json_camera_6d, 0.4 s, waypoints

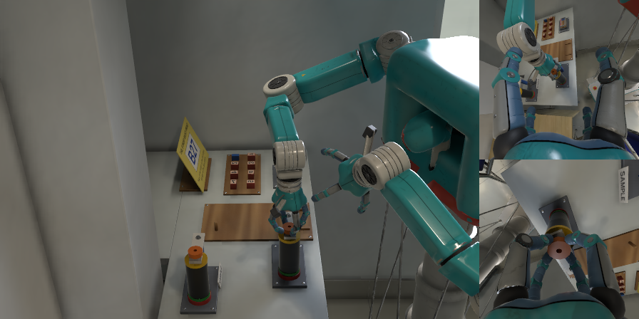R 125 171 1529, 4 85 53, -34 -49 81, 30, tips 0 -21 122, 21 0 122, 0 22 122, -22 0 123. L 222 45 1299, -18 16 97, 83 -50 24, 126, tips 0 73 123, 73 0 123, 0 -73 123, -73 0 123. Base. Camera 1091, -4 -86 -51
{"right": {"position": [0.125, 0.171, 1.529], "rotation": [-0.941, 0.213, -0.264, -0.336, -0.488, 0.806], "gripper": 0.030, "thumb": [0.000, -0.021, 0.122], "index": [0.021, 0.000, 0.122], "middle": [0.000, 0.022, 0.122], "ring": [-0.022, 0.000, 0.123]}, "left": {"position": [0.222, 0.045, 1.299], "rotation": [-0.521, -0.852, 0.042, 0.833, -0.498, 0.239], "gripper": 0.126, "thumb": [0.000, 0.073, 0.123], "index": [0.073, 0.000, 0.123], "middle": [0.000, -0.073, 0.123], "ring": [-0.073, 0.000, 0.123]}, "base": [0.000, 0.000, 0.000]}

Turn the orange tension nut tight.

{"right": {"position": [0.126, 0.171, 1.529], "rotation": [-0.945, 0.203, -0.258, -0.326, -0.488, 0.810], "gripper": 0.015, "thumb": [0.000, -0.012, 0.118], "index": [0.008, -0.002, 0.117], "middle": [-0.001, 0.008, 0.116], "ring": [-0.006, -0.002, 0.116]}, "left": {"position": [0.222, 0.045, 1.299], "rotation": [-0.521, -0.853, 0.042, 0.834, -0.497, 0.240], "gripper": 0.126, "thumb": [0.000, 0.073, 0.123], "index": [0.073, 0.000, 0.123], "middle": [0.000, -0.073, 0.123], "ring": [-0.073, 0.000, 0.123]}, "base": [0.000, 0.000, 0.000]}
